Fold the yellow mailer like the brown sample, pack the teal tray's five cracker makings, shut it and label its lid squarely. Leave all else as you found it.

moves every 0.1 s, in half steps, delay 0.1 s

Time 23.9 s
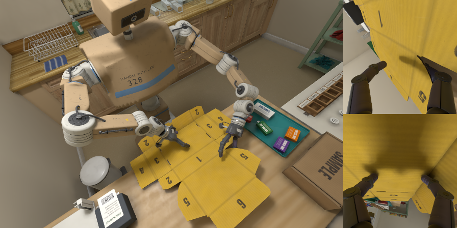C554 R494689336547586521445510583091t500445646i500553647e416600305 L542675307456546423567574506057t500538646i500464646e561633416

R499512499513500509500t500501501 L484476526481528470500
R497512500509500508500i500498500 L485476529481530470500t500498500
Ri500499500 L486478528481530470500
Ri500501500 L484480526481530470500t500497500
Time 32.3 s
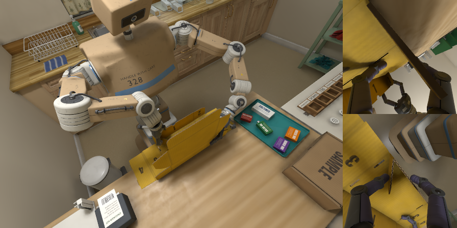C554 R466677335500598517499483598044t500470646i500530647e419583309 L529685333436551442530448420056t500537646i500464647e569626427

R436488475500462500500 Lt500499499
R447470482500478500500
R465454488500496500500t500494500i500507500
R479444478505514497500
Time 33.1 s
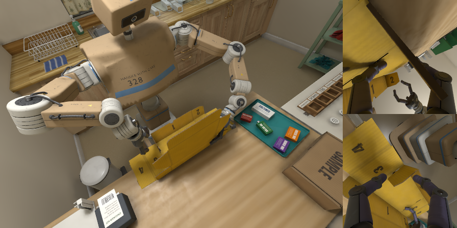C554 R453667317513595527514471595055t500464646i500536647e391581302 L529685333436551443530448420056t500537646i500464647e569626427

R474530407525574482500e407556487
R475528408525574482500
R475528408522570482500
R487530407518562483500 Lt500500501
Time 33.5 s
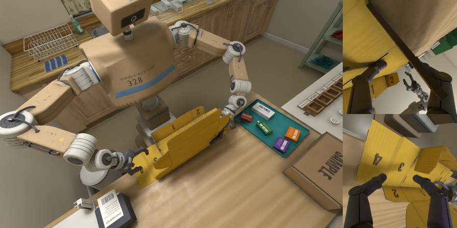C554 R449672299538588530551453572055t500464646i500536647e375590301 L529685333436552443530448420056t500537646i500464647e569626427

R502530408514552488500
R527528416508530494500
R550526427 Lt500499500
R564520461499502499500
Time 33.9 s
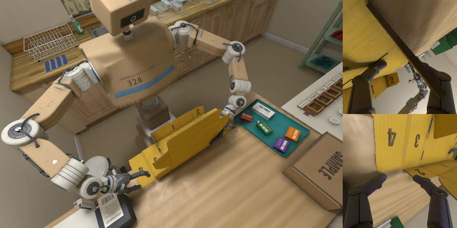C554 R453680277553582524566443548056t500464646i500536647e378601299 L529685333436552443530448420057t500537647i500464647e569626427

R565512497
R559504521
R550500531
R528498523 Lt500499499
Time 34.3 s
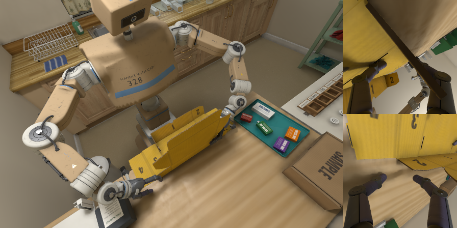C554 R465682279553582523566443548056t500464646i500536647e388603299 L529685333436551443530448420057t500537646i500464647e569626427

hold
hold
Li500488501
hold
hold
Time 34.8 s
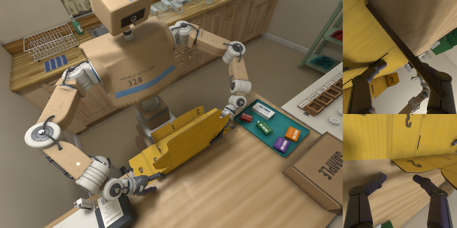C554 R467682280553582523566443549056t500464646i500536647e388603299 L529685333436552443530448420056t500537646i500464647e569626427

R499498504 Lt500499500
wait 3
R483494522499500501500 Li500488500
R468494541497500503500e459484501
R469492555496500504500e458484505
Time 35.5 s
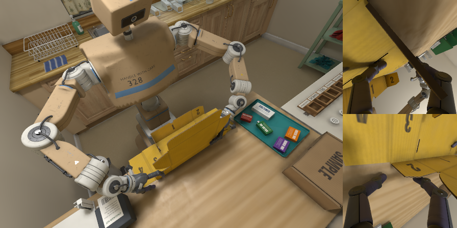C554 R464682284552582522567444549056t500464646i500536647e383602299 L529685333436552443530448420056t500537646i500464646e569626427

R479492562497500506500
R498492565496500507500 Li500489501
R515492564496500507500 Li500490501
R531492558496500507500i500502500
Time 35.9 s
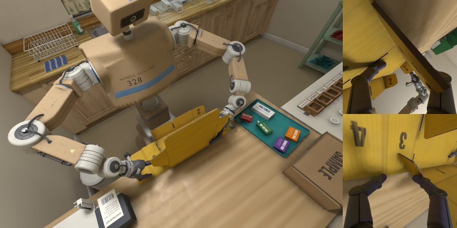C554 R462681298548586519570449550054t500464646i500535647e379600299 L528685333436552443530448420057t500536646i500463646e569626427

R545494546496500507500
R557496532497500506500 Li500491501
R563498516497500503500i500503500
R559498500
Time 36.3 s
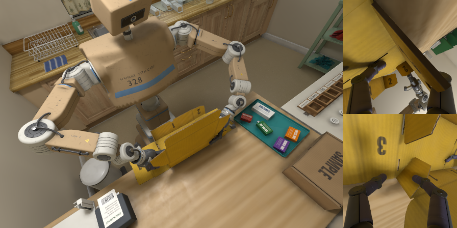C554 R474680304544588517572453551054t500464646i500534646e391599299 L528685333436552443530448420057t500536646i500463646e569626427

R550498489 Li500492501
R529498491i500503500 Lt500500501
hold
Lt500500501i500493502
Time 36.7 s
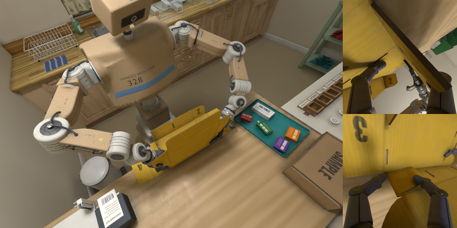C554 R481681303544588517572454551056t500464646i500536646e398600300 L528685333436552443530449420058t500537646i500462646e569626427

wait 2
Li500494501
R499498499 Lt500499499
Ri500501501
Li500494500
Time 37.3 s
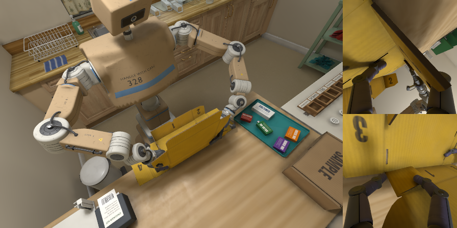C554 R481681302545588517572454552057t500464646i500537646e398600300 L529685333436552443530449420058t500537646i500463647e569626427

hold
Li500494500
Lt500498499
R482498505t500488500i500513500
R457496512t500482500i500522499e463490494 Lt500498500
